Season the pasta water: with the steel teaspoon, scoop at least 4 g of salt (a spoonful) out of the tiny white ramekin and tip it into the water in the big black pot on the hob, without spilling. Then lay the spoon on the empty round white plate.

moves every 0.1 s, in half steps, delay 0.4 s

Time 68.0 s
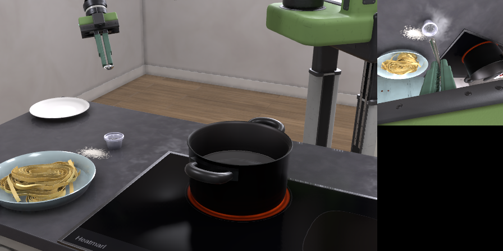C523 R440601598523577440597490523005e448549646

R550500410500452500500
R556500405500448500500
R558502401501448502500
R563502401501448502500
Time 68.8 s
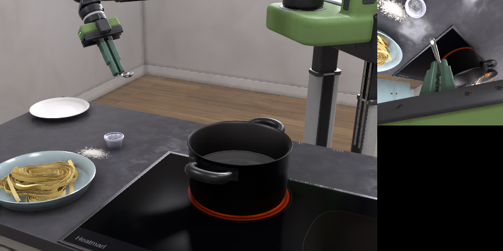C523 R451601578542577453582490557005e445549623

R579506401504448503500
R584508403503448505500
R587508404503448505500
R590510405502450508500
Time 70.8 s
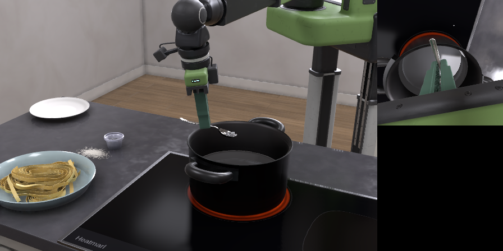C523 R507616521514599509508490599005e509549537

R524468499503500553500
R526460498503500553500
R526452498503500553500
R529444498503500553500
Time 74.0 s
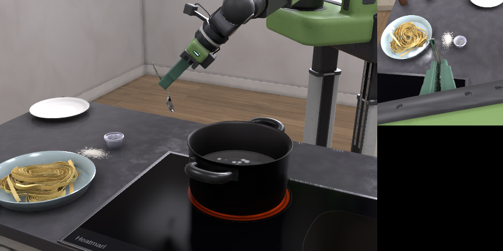C523 R479599549435574518522496598005e536549558

R389514581497502490500
R389514581497502490500
R389514581499502489500
R391514580499500489500
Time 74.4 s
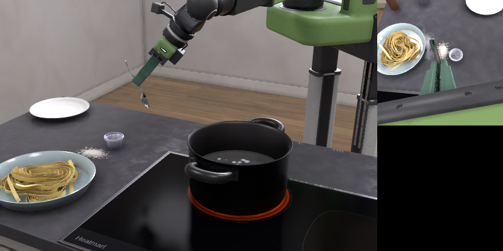C523 R462601561439577518522495597005e519549568

R402512572500500491500
R418510559498500492500
R446506540
hold
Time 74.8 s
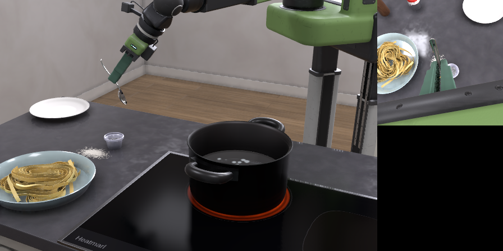C523 R447603572442580518523495597005e501549579

hold
hold
hold
hold
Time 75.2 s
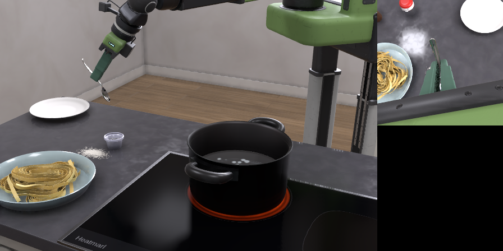C523 R432605582446583517523495597005e487549588

R500508500e499508498
R500522500e499522498
R500540500e497540499
R500558500e495552498
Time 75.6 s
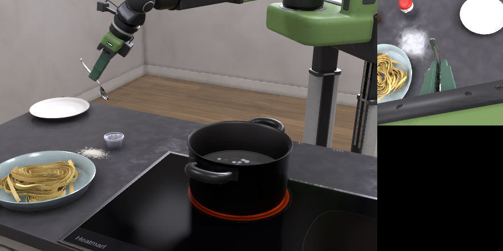C523 R432605583446583517523495597005e486549589

R500574500e489560501
R500576500e491562500
R500576500e491564500
R500572500e495564498
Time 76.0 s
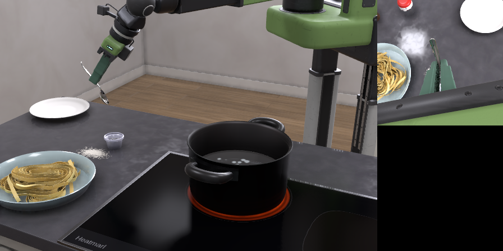C523 R432607583447583517523495597005e486552589

R500572500502500504500e497564499
R500570500e497564499
R500568500e499564498
R500560500e504564498
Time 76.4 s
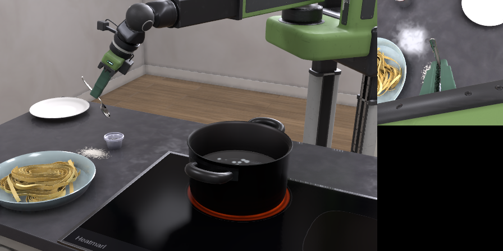C523 R432618583448584517523495597005e485561589

R500546500e505552497
R500528500e505532497
hold
hold
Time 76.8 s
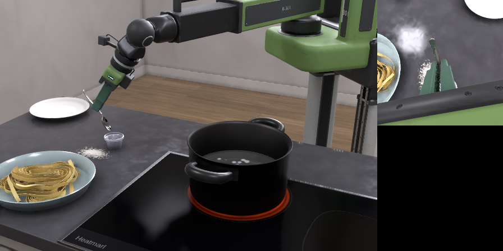C523 R432629583448584517523495597005e485571589

hold
R499506498500500496500
R496510497500500491500
R496518497498500488500
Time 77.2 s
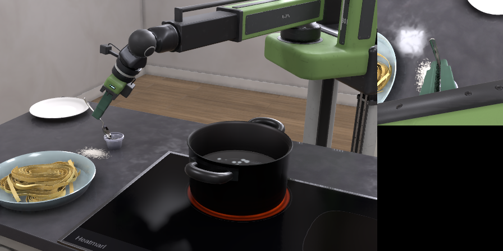C523 R432633583447583517523494597005e486578588

R499522498498500483500
R501524497496500480500
R502524499497500477500
R502522499497500477500
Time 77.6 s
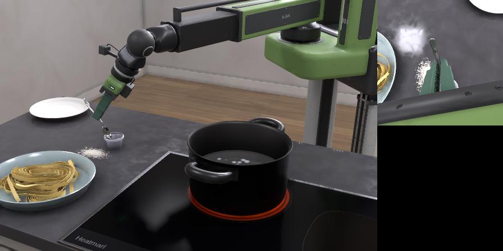C523 R432634583449584517523494597005e485578588

R502522499497500477500
R504520498497500477500
R503518501497500477500
R503518501497500477500
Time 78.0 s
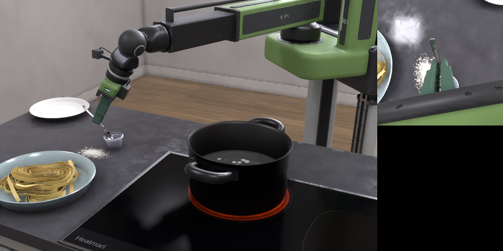C523 R432637582456588516522493597005e479578588

R502516499497500477500
R502514499497500477500
R500514500496500475500
R496512502496500475500
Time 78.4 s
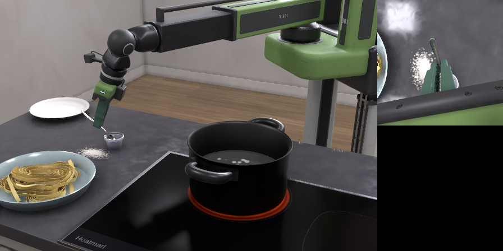C523 R432641582469594515521492597006e473578589

R494510501496500475500
R493508499496500475500
R494506501496500475500
R492504502496500475500
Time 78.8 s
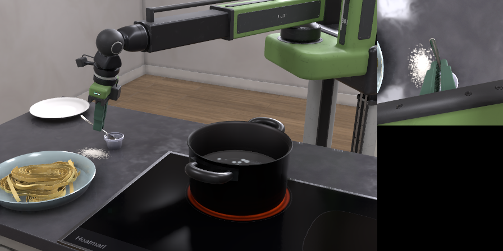C523 R432643582479597513520491597005e466578589

R494502501497500477500
R496500500497500477500
R496498500496500475500
R496496502495500473500
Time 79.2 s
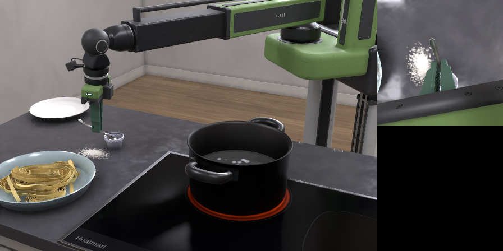C523 R431645582494599511519491598005e457578590

R496494502497500472500
R494490501496500471500
R490486503497502468500
R488484507495510469500
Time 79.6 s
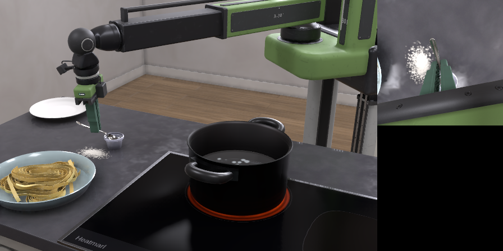C523 R431645582505599509518490598005e448578591

R493484513494518472500
R498488513
R500492509497512490500
hold
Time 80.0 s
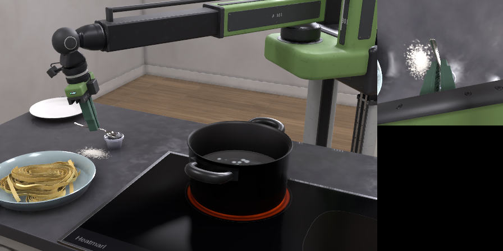C523 R430643583522597507517490598005e437578592

hold
hold
hold
hold
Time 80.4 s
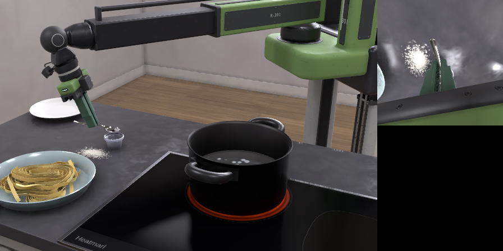C523 R429641584532595502523490597005e429578596

R500498504499506498500
R499498507499512498500
R499496514499522494500
R499492519498530492500
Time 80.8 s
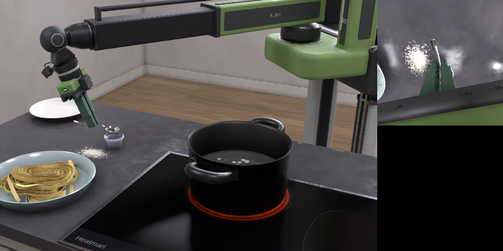C523 R429641584533595502524490597005e429578596

R501488524495538487500
R504486525493540483500
R506482524491542482500
R506478524490542481500
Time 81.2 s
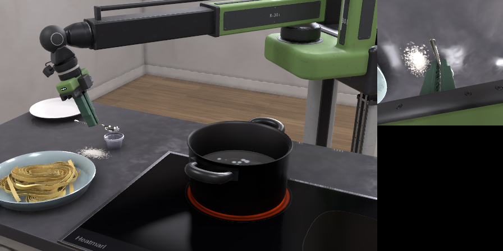C523 R429641585534594500529490595005e428578598

R507474521487540480500
R507472521485540481500
R509470518485538481500
R511470517483536482500
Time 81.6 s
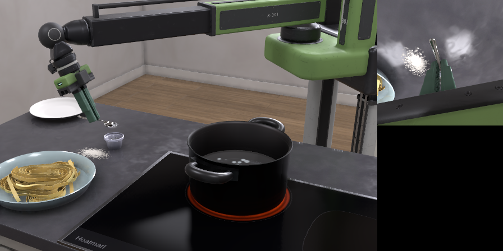C523 R430639589540591488549490587005e425578607

R512470514484532483500
R509470513485528485500
R509474509486524487500
R507478505488520490500
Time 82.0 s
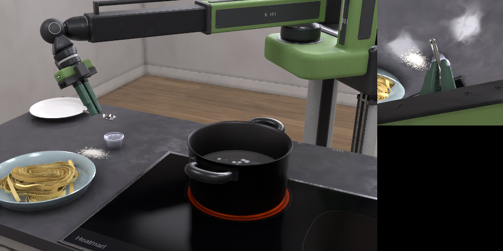C523 R430636592544586474563490577005e424578619

R505484504492512493500
hold
hold
hold
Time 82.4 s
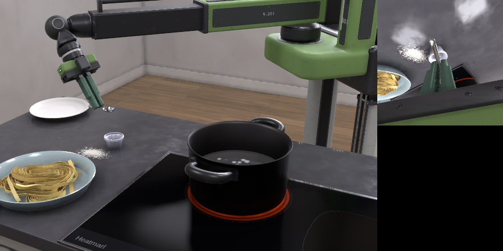C523 R432631594546579459575490565005e425578630

hold
hold
hold
hold
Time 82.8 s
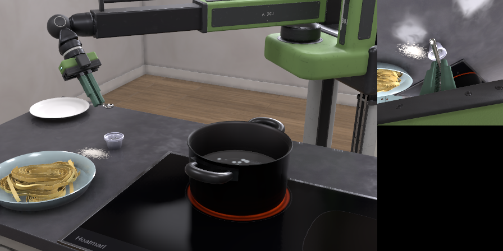C523 R433629595546576455577490563005e425578633

R500496500
R500486500e503486501
R500470500e503470501
R500450500e499456503
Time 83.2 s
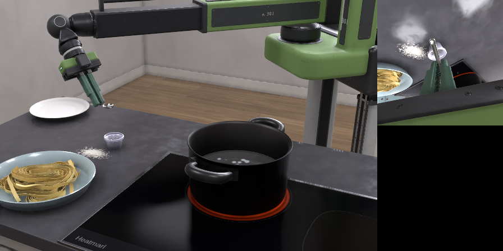C523 R433629595546576455577490563005e425578633

R500432500e497444506
R500424500e497438506
R500424500e497436506
R500428500e499436503
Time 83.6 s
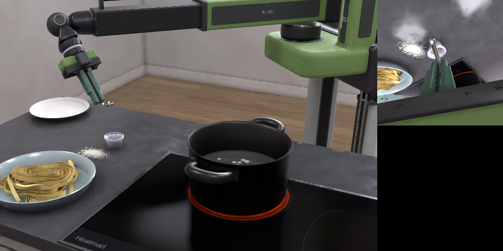C523 R433627595546576455577490563005e425577633

R500430500e501436502
R500430500e501436502
R500430500e501436502
R500434500e503436501
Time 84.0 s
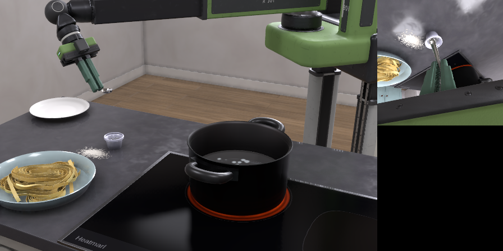C523 R433617595547575454577490563005e425567634

R500444500e507438496
R500462500e505456497
hold
hold
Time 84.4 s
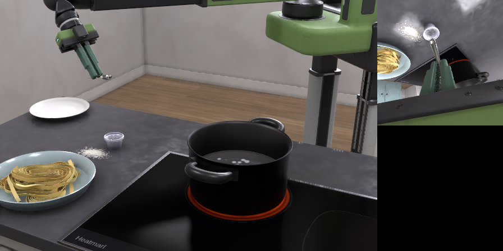C523 R433607595547575454577490563005e425557634

hold
hold
R514500479500496500500
R529500457500490500500
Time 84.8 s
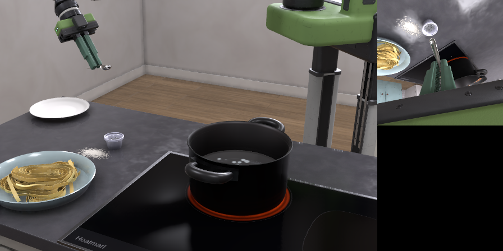C523 R433601595546576455577490563005e425550633

R552500427500484500500
R569500409500478500500
R580500399500474500500
R587502395501472502500
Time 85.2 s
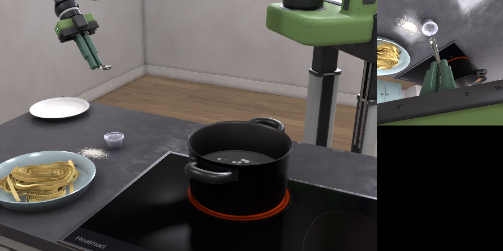C523 R433601594546576455577490563005e425549633

R591502393501470502500
R593502394501470502500
R595504398501468502500
R596504399502468504500
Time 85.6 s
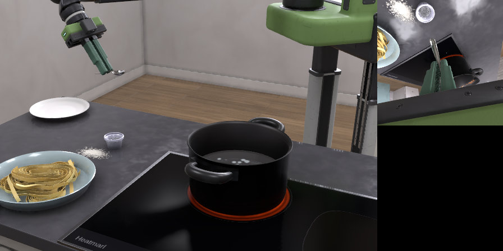C523 R442601582550577461570490570005e431549619

R597506401502466504500
R598508403503466505500
R600508406503466505500
R601510408504464507500
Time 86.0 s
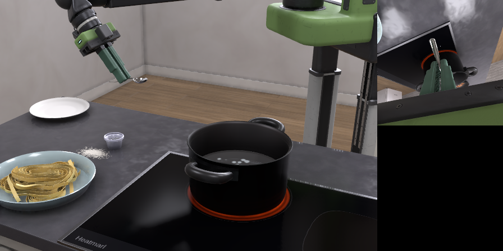C523 R458602564556578471556490582005e440549599

R602512410502462508500
R603514412503460510500
R604518413503458514500
R600520415504458516500
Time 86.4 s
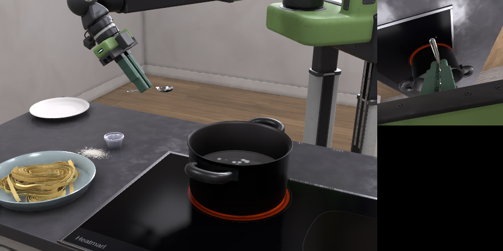C523 R473603549558580483541490591005e452549579

R589526421503458523500
R577530427503458528500
R562536438503462535500
R551536446501466540500
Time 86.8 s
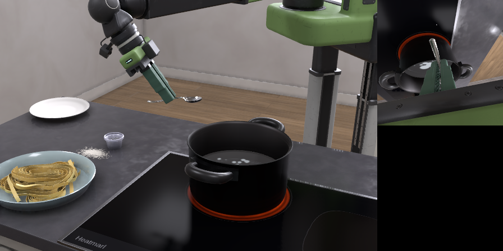C523 R489605536555583497521490597005e467549559

R544534454498470544500
R538530460497472545500
R531526465495474546500
R527520470493474547500
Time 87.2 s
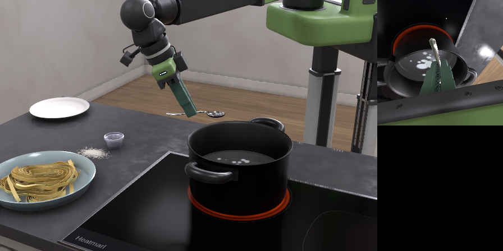C523 R501610525542590509501489599005e485549540

R524514476491474548500
R522506482490474546500
R521498484489472544500
R520492487487472543500
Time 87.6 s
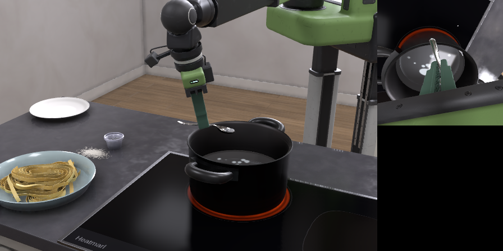C523 R506614519521597512490490599005e504549532

R521486489485470544500
R523480492484470542500
R524474494483470541500
R523470497481470542500
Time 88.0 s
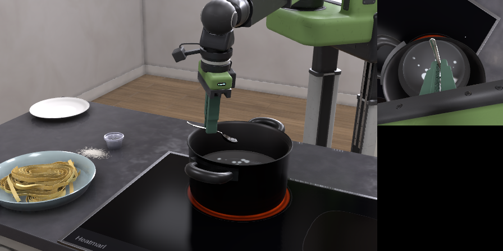C523 R510616515492599508477490597005e523549532

R526464498480470540500
R525458500478468539500
R526452502477468537500
R525448505475468534500
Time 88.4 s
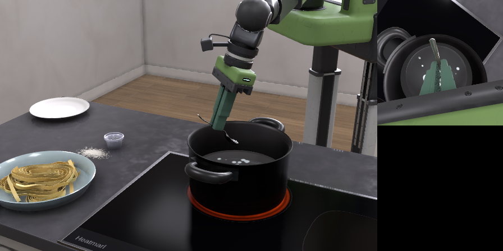C523 R513614514472596498466492594005e540549539

R526444507474466532500
R525442509474466532500
R523444508477470528500
R518452509480476522500
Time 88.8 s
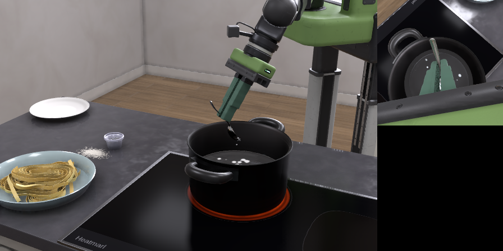C523 R517608514454587482452493588005e554550550

R512468505485484515500
R506482503
hold
hold
